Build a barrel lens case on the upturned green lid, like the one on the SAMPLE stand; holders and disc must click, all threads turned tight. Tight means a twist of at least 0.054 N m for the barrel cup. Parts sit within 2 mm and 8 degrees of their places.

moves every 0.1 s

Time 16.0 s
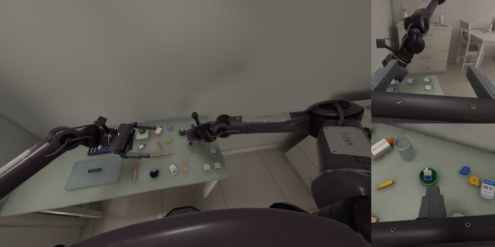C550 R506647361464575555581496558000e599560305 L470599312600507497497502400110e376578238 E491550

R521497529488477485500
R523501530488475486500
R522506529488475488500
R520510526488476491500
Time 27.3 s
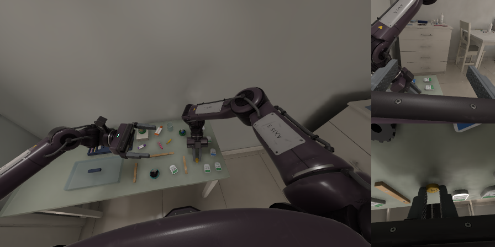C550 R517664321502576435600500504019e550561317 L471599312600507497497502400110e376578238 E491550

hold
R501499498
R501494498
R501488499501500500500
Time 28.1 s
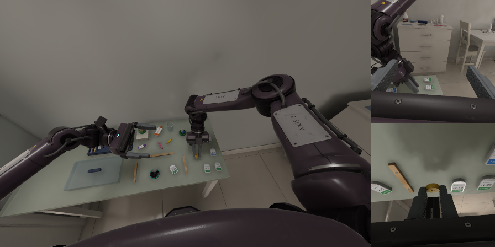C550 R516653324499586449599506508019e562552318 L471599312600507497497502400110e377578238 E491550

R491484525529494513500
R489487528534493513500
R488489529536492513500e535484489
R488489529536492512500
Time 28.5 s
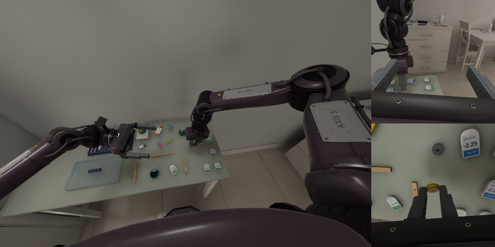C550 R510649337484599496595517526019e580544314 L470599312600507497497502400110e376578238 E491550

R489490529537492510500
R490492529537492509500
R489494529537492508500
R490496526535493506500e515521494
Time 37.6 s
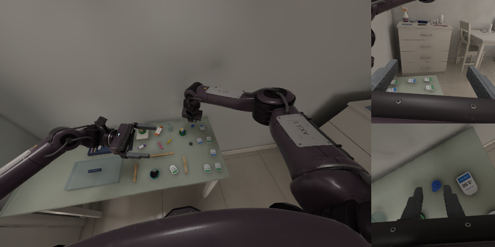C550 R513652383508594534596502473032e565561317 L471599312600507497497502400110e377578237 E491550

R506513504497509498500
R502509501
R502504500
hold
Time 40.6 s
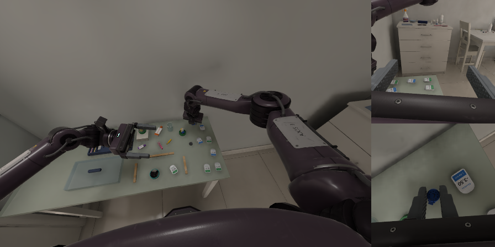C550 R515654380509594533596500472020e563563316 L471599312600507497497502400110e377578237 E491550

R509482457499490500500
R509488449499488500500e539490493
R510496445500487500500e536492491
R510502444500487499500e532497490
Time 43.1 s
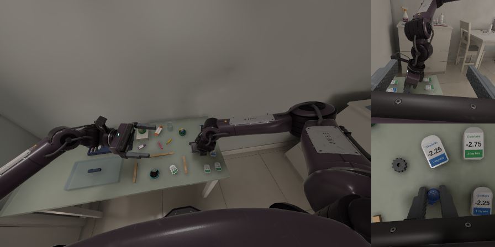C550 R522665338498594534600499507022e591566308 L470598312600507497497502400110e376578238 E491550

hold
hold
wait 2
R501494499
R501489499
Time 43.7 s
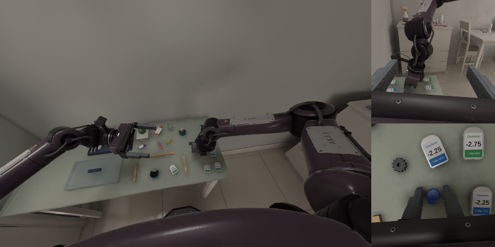C550 R522665338498594534600499507031e591566308 L470598312600507497497502400110e376578238 E491550

R501485499495501501500
R501483499489503503500
R501485500481506505500
R502490499474509506500
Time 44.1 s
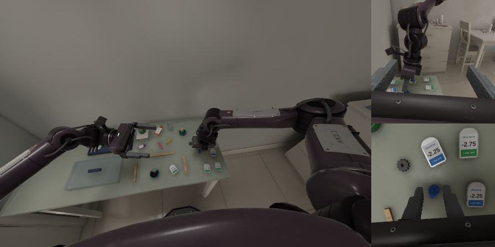C550 R522658338495598519600504502031e592563308 L470598312600507497497502400110e376578238 E491550

R501492499469510506500
R500494498467511506500e477495512
R500494497466511504500e464488516
R501493498467510503500e453490518
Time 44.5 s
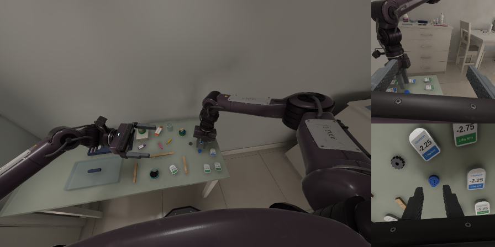C550 R522656337487595472598508482031e583560313 L470599312600507497497502400110e376578238 E491550

R500494499470509502500e442495516
R501497499475507501500e435503512
R500499500484505501500
R499500500492503501500
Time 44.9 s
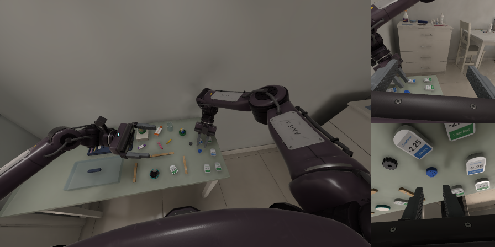C550 R523655337481579441595501470031e561560317 L471599312600507497497502400110e377578237 E491550

R500500499496501500500
hold
hold
R502500497
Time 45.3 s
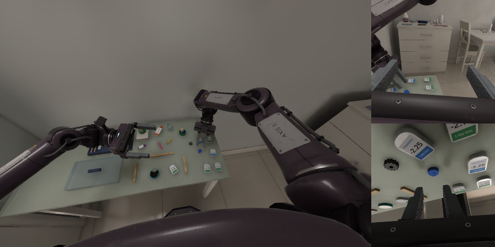C550 R522655338480576439595500469031e554562317 L470599312600507497497502400110e376578237 E491550

hold
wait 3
R501499496
R502499495
hold
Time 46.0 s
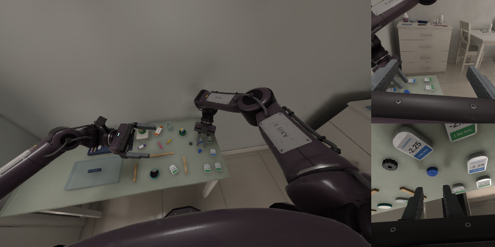C550 R523655338480576439595500469031e556562317 L470599312600507497497502400110e376578238 E491550

hold
hold
R500503497e498498500
R500507495
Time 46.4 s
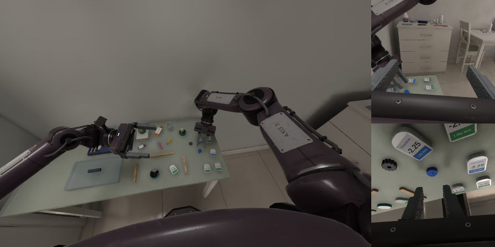C550 R522655337480576439595500469031e556561317 L470598312600507497497502400110e376578237 E491550

R500512494
R499516494e497507498
R499516494e498505498
R500512495501500501500e498506499
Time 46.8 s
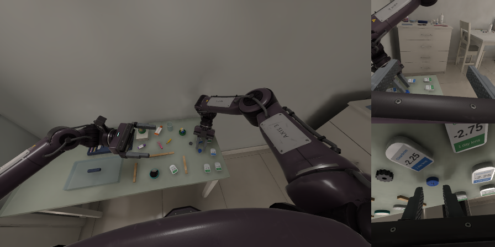C550 R522661335480576438595499469031e556562317 L470598312600507497497502400110e376578237 E491550

R500508496
R501504497
R501502497
hold
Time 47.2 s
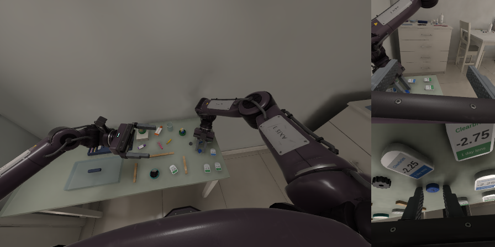C550 R522665335480577439595500469031e557565317 L470599312600507497497502400110e376578238 E491550

hold
R501499499500500500469
hold
hold
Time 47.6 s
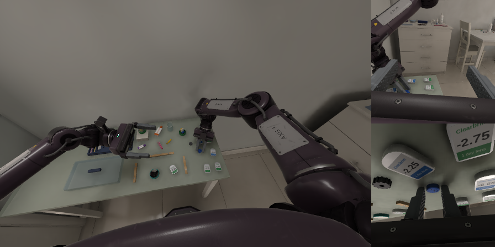C550 R522665335480577439595500469025e556565317 L470599312600507497497502400110e376578238 E491550

hold
hold
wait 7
R500494499
R500488499
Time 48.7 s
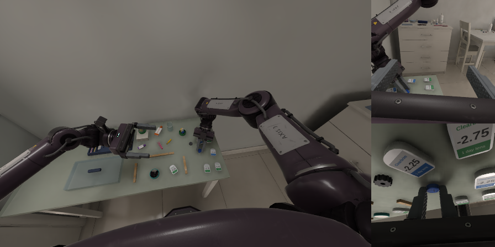C550 R521663335480577439595500469019e556564317 L470599312600507497497502400110e376578237 E491550

R500480499502500501500
R500476499505499502500
R497478503513496504500
R493483507521493507500
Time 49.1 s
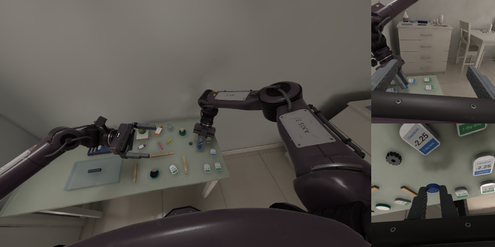C550 R520654336479584450596509474019e568556317 L470599312600507497497502400110e376578237 E491550

R489487512529491510500
R487490515533490510500
R486490515535489509500
R486491515536489508500e531490486
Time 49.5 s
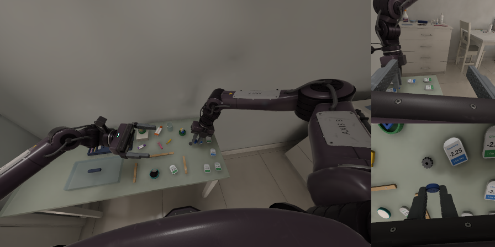C550 R514650343471595491596529500019e588551311 L470599312600507497497502400110e376578238 E491550

R486492515536489506500e523495488
R487493515536489503500e515500492
R487494515536489501500
R487494515536489500500
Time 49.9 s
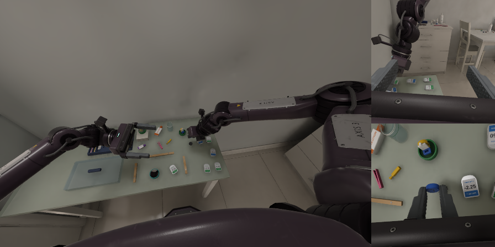C550 R508647350464586536592525532019e596550307 L470599312600507497497502400110e376578238 E491550

R488495514536490499500
R489497512534492498500
R492502509527494497500e497521501
R496508506519496497500e497524500
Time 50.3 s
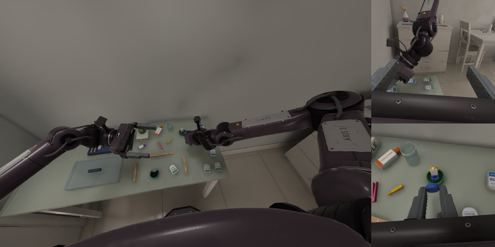C550 R503646355461566564588506547019e597556306 L470599312600507497497502400110e376578238 E491550

R499511503511498498500e496521500
R500510500e497513500
hold
hold
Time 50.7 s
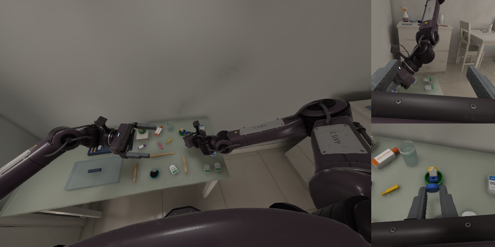C550 R503649356461561569587500549019e596562306 L470599312600507497497502400110e376578238 E491550

R501500499
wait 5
R500500500
hold
hold
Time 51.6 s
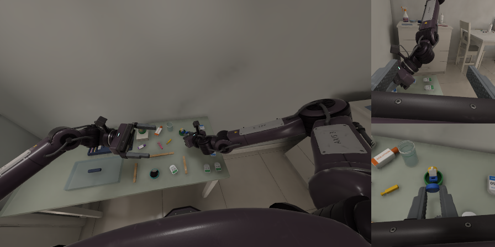C550 R503650356461561569587500549019e596562306 L470599312600507497497502400110e376578238 E491550

R500499499
hold
R500500500
R499501502
R497503506
R494506512500499500500
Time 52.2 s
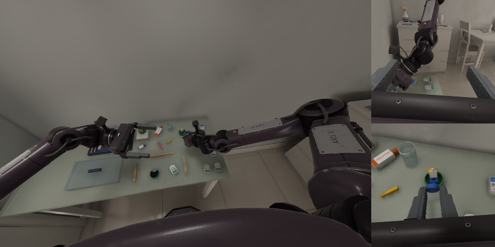C550 R502650358461561569587500549019e594563307 L470599312600507497497502400110e376578238 E491550

R492509515
R491510516
R492509515500499500500
R495508511
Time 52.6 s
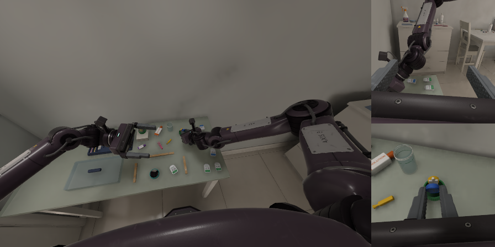C550 R498655365460561569586500550019e589565309 L470599312600507497497502400110e376578238 E491550

R497507506
R499504503
R499502501
R500501500
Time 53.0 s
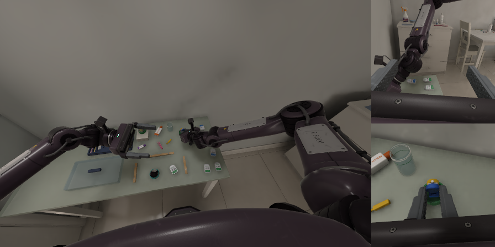C550 R497657367460561569586500551019e587567310 L470599312600507497497502400110e376578238 E491550

hold
hold
R501500499
R502501499499500500500
hold
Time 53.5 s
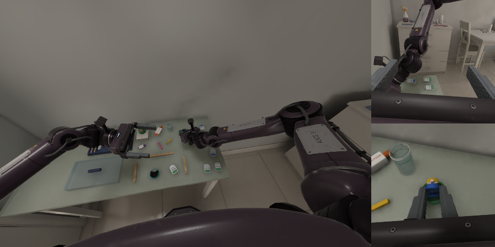C550 R497658367460562568586500551019e587567310 L470599312600507497497502400110e376578238 E491550

R501502499498499499500
R501503499497499498500
R501504499497500498500
R500506499
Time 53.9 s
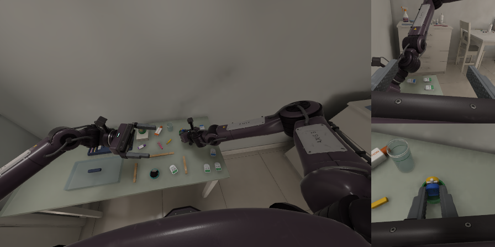C550 R497659367461565566586500551019e586567310 L470599312600507497497502400110e376578238 E491550

R501507499
R501509498
R501511498498500499500
hold
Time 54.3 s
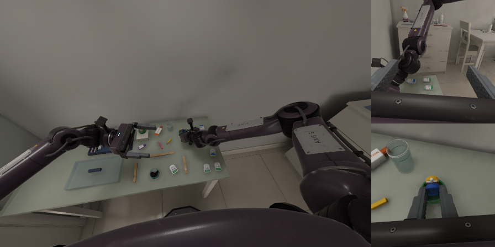C550 R496660368461564567586500550019e585568311 L470599312600507497497502400110e376578239 E491550

hold
R502506498
R502502498
R501498498
R501495498
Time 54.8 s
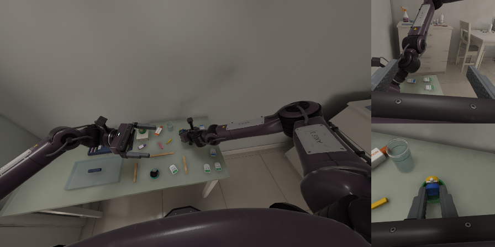C550 R497659367461565565586500551019e586567310 L470599312600507497497502400110e377578238 E491550

R501495498
hold
R501498499
hold
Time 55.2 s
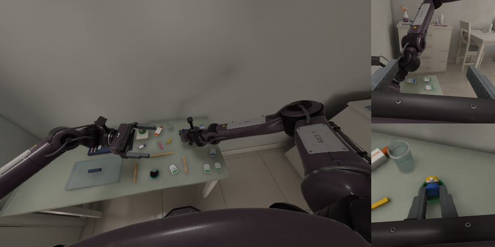C550 R497658367462566565586500551019e587567310 L470599312600507497497502400110e376578238 E491550

hold
hold
R500501499
R500502499
R500502499
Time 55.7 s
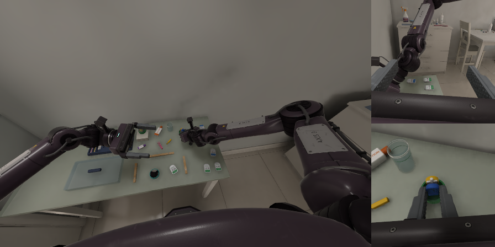C550 R497659367462566565586500551019e586567310 L470599312600507497497502400110e376578238 E491550

R501502500500499500513
hold
hold
R501500499
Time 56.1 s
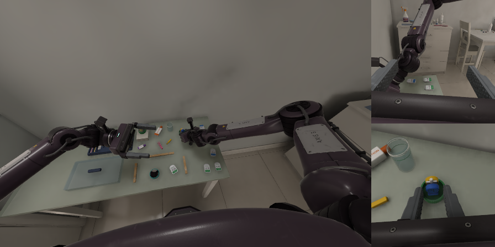C550 R497660367461566565586500552032e586567310 L470599312600507497497502400110e376578238 E491550

hold
hold
hold
R502494497 L499503505495499501460
R503489495 L496508514489498503460
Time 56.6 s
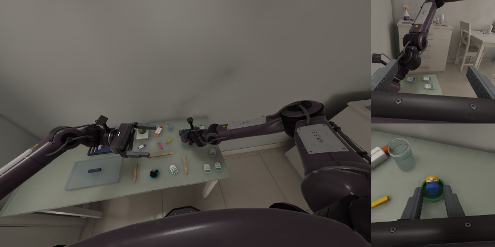C550 R497658366461566565586500552032e587567310 L470600314600508497498496400110e377579239 E491550

R505482492501501500500 L492514525482497506460
R507476489500501500500e512486497 L488519534476495509500
R510477485496502498500 L486523538473492514460
R513483480490503496500 L486524538474489518464
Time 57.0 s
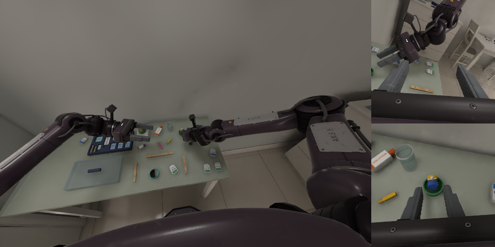C550 R500649361464569563587500550032e592561308 L464609329597524501510461409069e380580250 E491550

R516495473482505492500 L486524536478487521500
R520506469477507489500 L486524534481485523500
R519514472478508488500 L486522533484483525500
R515518478483507490500 L486521532487481526500
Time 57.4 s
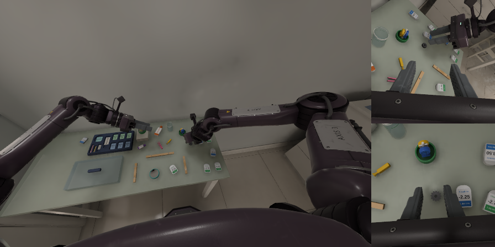C550 R508652349481589542591501541032e591559309 L458619344582557511547447429054e384576261 E491550

R509516487490504494500 L486520530491480526500
R504511494495502498500 L485518528494479527500
R501505497 L486516526497478527500
L486515525500478526500
